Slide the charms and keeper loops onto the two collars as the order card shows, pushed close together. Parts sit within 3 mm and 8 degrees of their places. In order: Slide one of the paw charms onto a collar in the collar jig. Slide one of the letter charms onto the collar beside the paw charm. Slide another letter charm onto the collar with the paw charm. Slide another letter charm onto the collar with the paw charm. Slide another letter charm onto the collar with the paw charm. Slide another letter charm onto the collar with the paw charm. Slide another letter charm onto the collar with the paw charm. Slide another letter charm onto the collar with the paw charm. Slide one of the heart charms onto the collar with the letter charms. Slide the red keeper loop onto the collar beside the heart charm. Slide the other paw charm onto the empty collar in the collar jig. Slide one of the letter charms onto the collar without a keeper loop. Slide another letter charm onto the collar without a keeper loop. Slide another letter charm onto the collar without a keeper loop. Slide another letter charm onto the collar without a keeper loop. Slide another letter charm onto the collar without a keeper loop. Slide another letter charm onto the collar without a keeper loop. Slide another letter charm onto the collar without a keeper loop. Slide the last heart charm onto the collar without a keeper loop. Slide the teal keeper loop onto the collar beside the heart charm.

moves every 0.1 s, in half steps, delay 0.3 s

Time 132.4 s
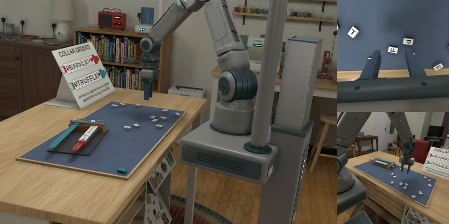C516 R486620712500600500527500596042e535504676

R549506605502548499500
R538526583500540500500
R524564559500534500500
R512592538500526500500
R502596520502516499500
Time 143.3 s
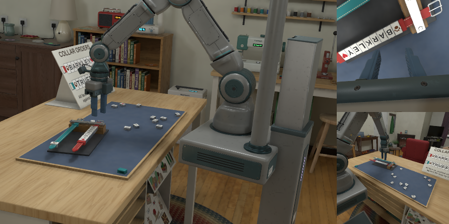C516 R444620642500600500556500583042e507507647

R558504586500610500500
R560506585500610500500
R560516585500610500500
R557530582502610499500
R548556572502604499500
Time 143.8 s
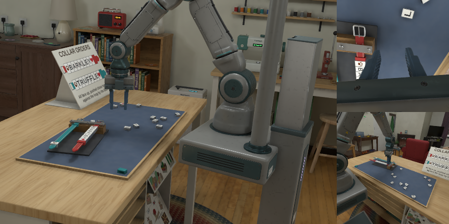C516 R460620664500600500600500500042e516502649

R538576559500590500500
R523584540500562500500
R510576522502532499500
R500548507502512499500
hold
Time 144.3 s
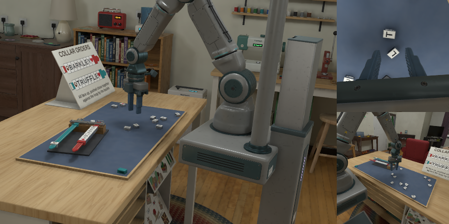C516 R473630682500600500561500421042e513504653

hold
hold
hold
hold
hold
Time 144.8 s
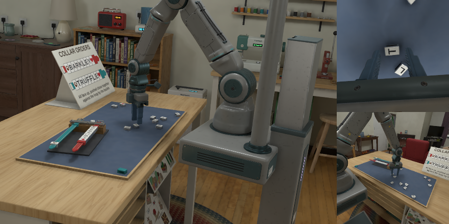C516 R475640685500600500548500412042e507510656

R498504504
hold
hold
R498502501
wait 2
R498512504
R498522504
R498530504
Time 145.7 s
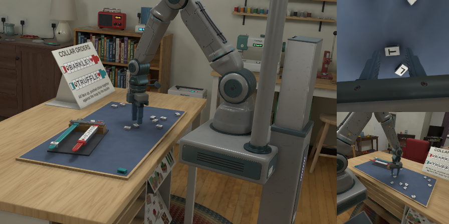C516 R475640685500600500548500412042e507510656

R498530501
R498524501
R498516501
R497508502
hold
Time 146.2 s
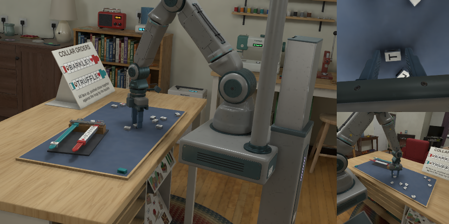C516 R475645686500600500548500412042e505512658

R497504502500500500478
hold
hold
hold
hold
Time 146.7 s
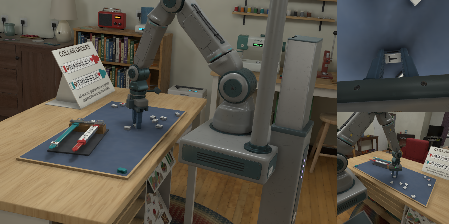C516 R475646686500600500548500412027e504513659

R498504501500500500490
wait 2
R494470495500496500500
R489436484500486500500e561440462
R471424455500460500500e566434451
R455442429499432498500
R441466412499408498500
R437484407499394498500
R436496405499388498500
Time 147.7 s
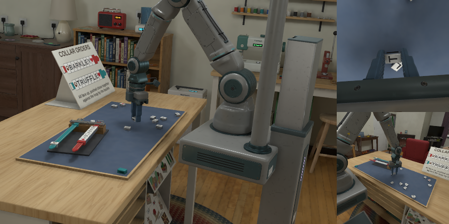C516 R472634679499600500563500423027e511506652

R435500404499386498500
R435502404498388501500
R438504404498388501500
R436504405500388500500
R435504404499386498500
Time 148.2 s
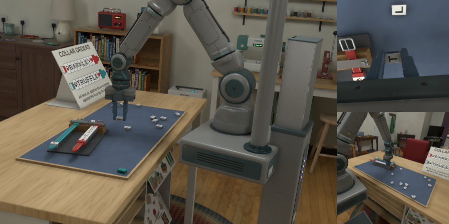C516 R458630658501600500600499496027e508506648

R434502402499386498500e486510490
R437502403499386498500
R438502404500388500500
R437504403498388501500
R436504401497386500500
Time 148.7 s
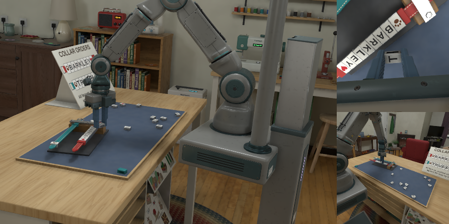C516 R443630633500600500558500581027e500512646

R437504403499386498500
R436502401500386500500
R436502401500386500500
R436504401500386500500
R437506403500392500500
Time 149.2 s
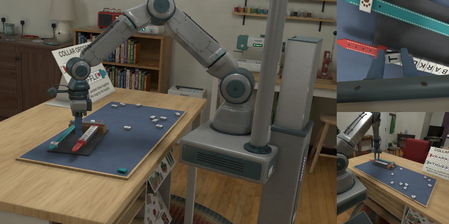C516 R427630609500600500464500593027e488524643

R444514412500414500500
R455522432498440501500e479538456
R473534468498468501500e488522479
R487538499498486501500
R498526518
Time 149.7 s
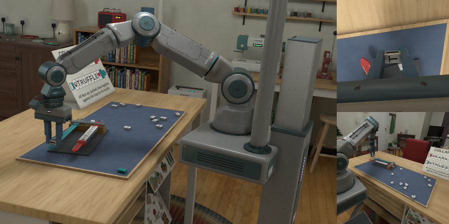C516 R413631585500600500404500528027e476542633

R500512522500498500500
R500504522
R498502521
R496502515
R497502507
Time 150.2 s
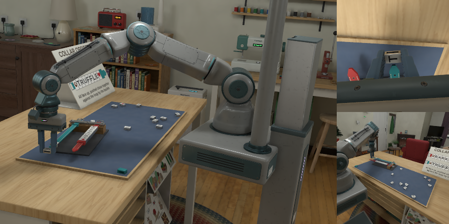C516 R410637584500600500401500512027e474548633

hold
hold
hold
hold
hold
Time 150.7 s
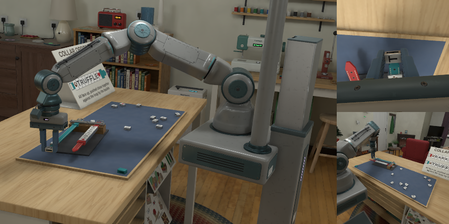C516 R410637586500600500401500512027e474548634

R495502496
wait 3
R498502514
R499502530
R501502550
R501502558
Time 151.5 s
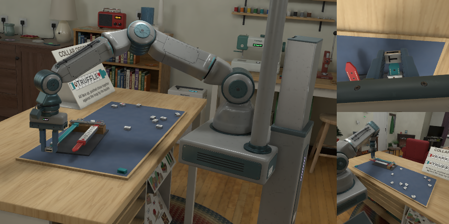C516 R410637586500600500401500512027e474548634

R502504548
R499502530500500500511
R498502514
hold
hold
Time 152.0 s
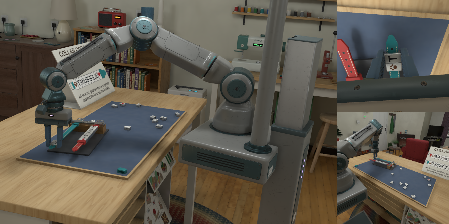C516 R411637597500600500401500512027e476545641

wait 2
R496462505499502498500
R496426515499506498500
R501424536500514500500
R508460560500524500504
R514488593500548500500e547438550
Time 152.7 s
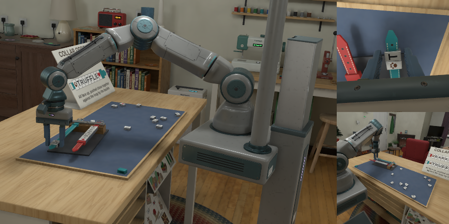C516 R412635598500600500401500513038e477543642

R519498621500570500500
R524502635500586500500
R525502636500592500500
R525502636500594500500
R526502638500594500500
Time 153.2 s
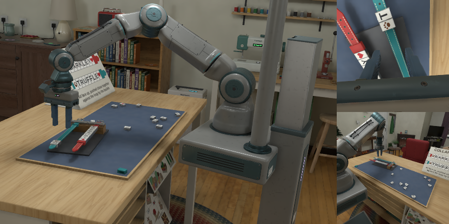C516 R415624616500600500410500543042e485533652

R523502638500592500500
R525502636500592500500e553458534
R523502638500594500500
R524504639500594500500
R523502638500594500500
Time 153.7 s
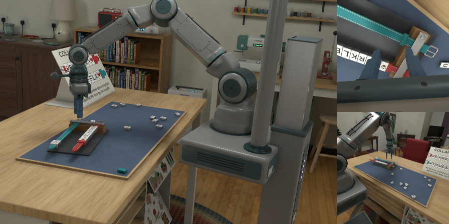C516 R422624651500600500469500595042e495525663

R525502636502592499500
R523502638502592499500
R523504638500592500500
R523504638501594502500
R524502639503594500500e529496531
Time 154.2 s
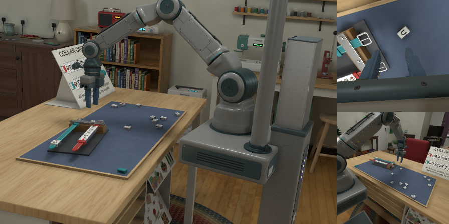C516 R430624688500600500556500583042e501525673

R523502638502594499500
R523504638500592500500
R521508639501592502500
R520516637503590500500
R517536625502576499500
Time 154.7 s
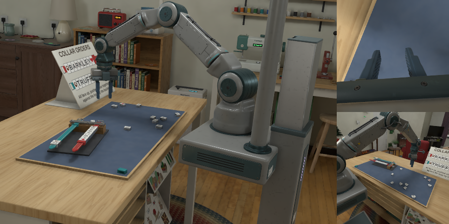C516 R437624719500600500597500524042e502531681

R512556608500558500500
R506570574501536502500
R497568544503518500500
R492546520
hold
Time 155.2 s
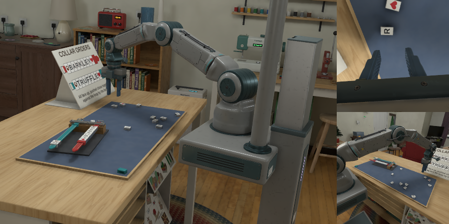C516 R444632752500600499588499452042e500556695

R493504507
hold
hold
hold
hold
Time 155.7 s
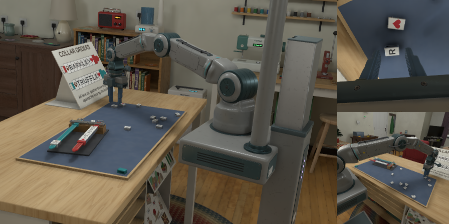C516 R444639755500600500585500448042e499561696

R494504509
hold
hold
hold
R490512507
R490524507500502500500
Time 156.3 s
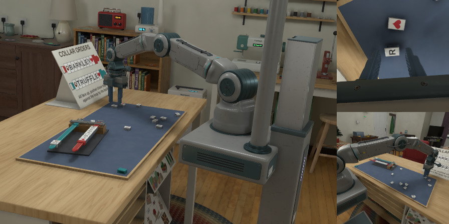C516 R444639756500600500586500448042e499561696

R491532509
R493532507
R493526507
R493518507
R493508507
hold
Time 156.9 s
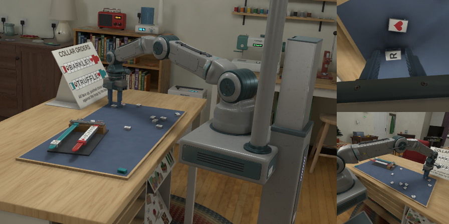C516 R444644756500600500585500448042e499564697

hold
R493506507500500500478
hold
hold
hold
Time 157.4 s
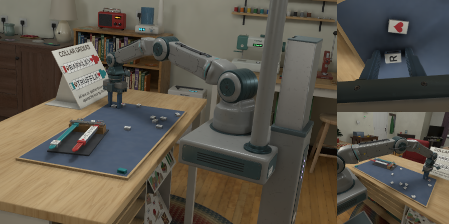C516 R444646756500600500585500448042e499565697

hold
hold
R494470499499498498490
R494436485499494498500
R487420450500480500500
R482438415499464498500
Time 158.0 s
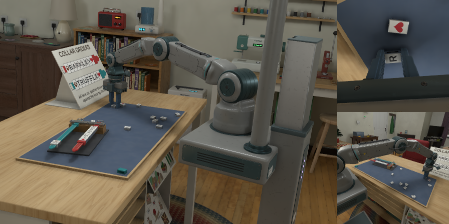C516 R444646756500600500585500448027e499565697

R474462386499444498500e526360443
R469480373497426500500
R469496365497416500500
R470502363499414498500
R471504364499414498500
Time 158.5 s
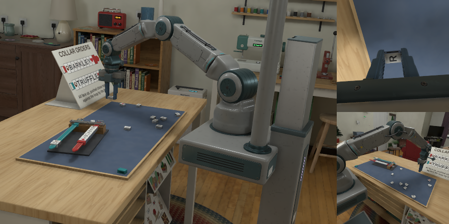C516 R441630736500600501597500475027e500543688

R471502364499414498500
R472504366497414500500
R471504364499414498500
R469502365499414498500
R468502364499414498500e509462460
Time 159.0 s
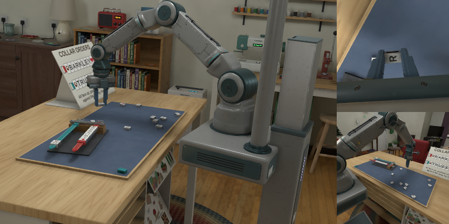C516 R434630701500600501587500549027e500529676

R468502364497414500500
R469504365497414500500
R469504365499414498500
R470504363500414500500
R470502363500414500500
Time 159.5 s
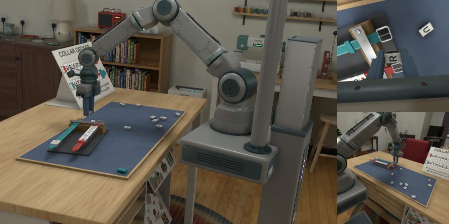C516 R426630663500600500522500598027e496526666

R470502363499414498500
R468504364499414498500
R468504364498414501500
R470502363498414501500e479510449
R469502361500414500500
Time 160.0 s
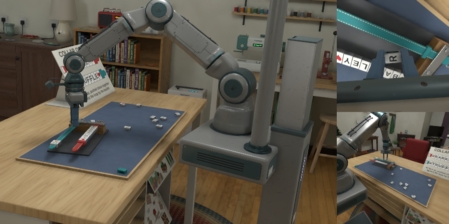C516 R419630628500600500449500586027e487530654

R467504362500416500500
R468506364500424500500
R474516379500442500500
R477530401500462500500
R485538447498482501500
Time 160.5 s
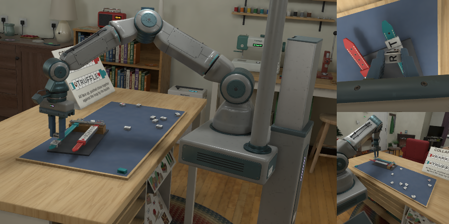C516 R413630597500600500407500536027e479538643

R493536490498494501500
R498522518
R500510524
R500504522
R500502522
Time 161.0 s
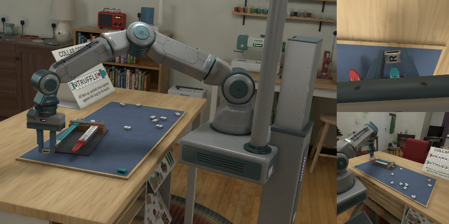C516 R410637582500600500401500513027e474549630

R498502514
hold
hold
hold
hold
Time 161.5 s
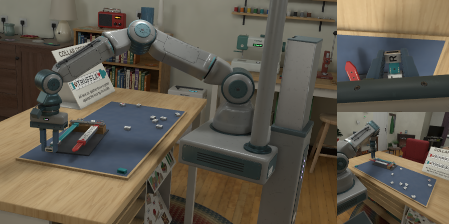C516 R410637586500600500401500513027e474547634

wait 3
R498502514
R499502530e513470525
R500502549
R502502555
R500502546
R501502529499498498511
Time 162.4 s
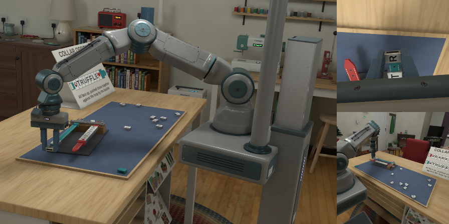C516 R411637589499600500401499513027e475547636

R496502512
hold
hold
hold
hold
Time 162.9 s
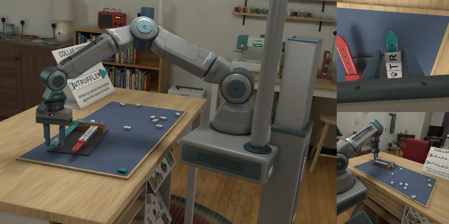C516 R412637598500600499401500512038e476545643

R496462508500508500500
R496426515500520500500
R500426534501542502500
R507460551500562500504
R509488569500586500500
R511496578500604500500
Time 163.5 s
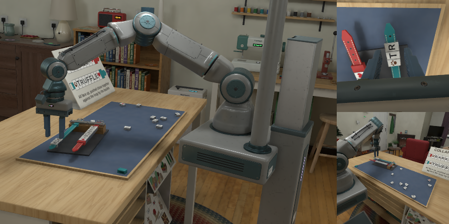C516 R412627600500600500402500521038e478541644

R513502581500612500500e541442517
R511504582500612500500
R512504584500612500500
R513502581500614500500
R513502581500614500500
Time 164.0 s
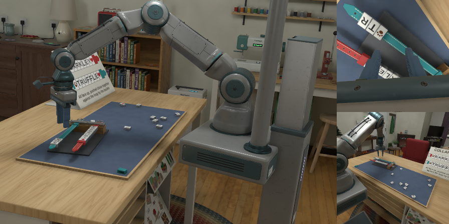C516 R415624618500600500449500586042e485531648

R511502582500614500500
R511502582500612500500
R511502582500612500500
R511502582501612502500e536460499
R513502581501614502500e534462500
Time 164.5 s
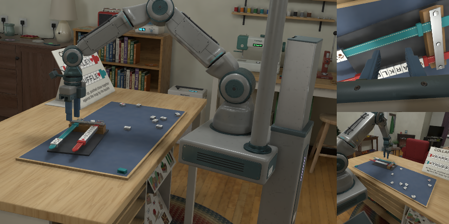C516 R420624640500600500552500585042e491523651

R513504581500614500500
R511502582500612500500
R511504582502612499500
R513504581502612499500
R513510581501612502500
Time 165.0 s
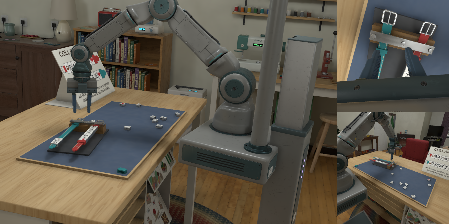C516 R423624659500600499599500513042e493521652

R511516582501612502500
R512532580501612502500
R510546574500604500500
R506562554502576499500e497506507
R500564534502544499500
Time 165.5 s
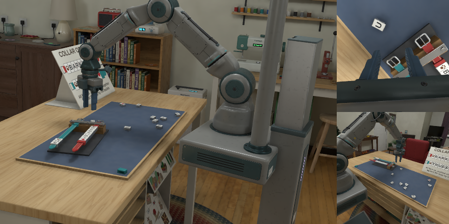C516 R427626679500600500566500425042e493523653

R496546515
R497520507
R497504502501500502500
hold
hold
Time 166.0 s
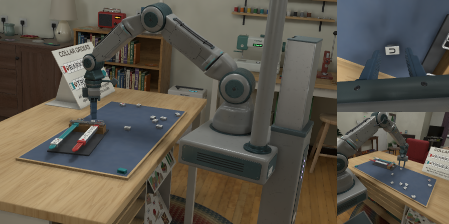C516 R429638689500600500524500403042e487531657

R497518502499502498500
R497532502499504498500
R495540503
R494534502
R496524501
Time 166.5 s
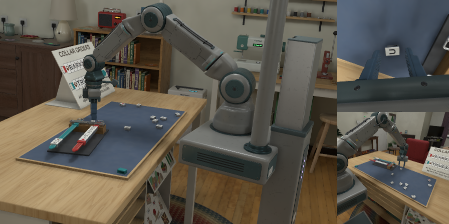C516 R429640689500600500523500403042e487531657

R496516501
hold
R497506502
R497506502500500500478
hold
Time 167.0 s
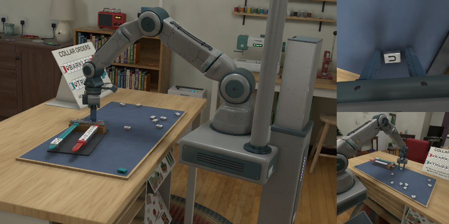C516 R429646689500600500522500402042e485535657

hold
hold
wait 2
R495468496500494500490
R493434483500482500500
R488424452500452500500
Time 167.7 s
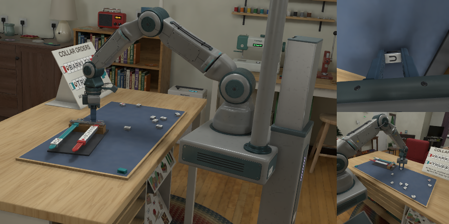C516 R429646689500600500522500402027e485535657

R485444423500420500500
R479468407499396498500
R478482403499386498500
R480496404499382498500
R478500403499382498500e523466484
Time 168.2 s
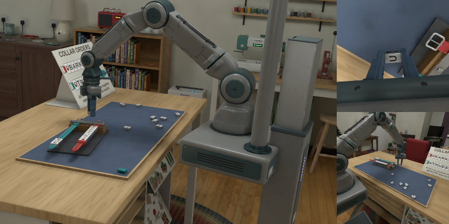C516 R427632677499600500558500419027e490525652

R478502403499384498500
R477502404499384498500
R478504403499382498500
R478502403499382498500
R480504402497382500500
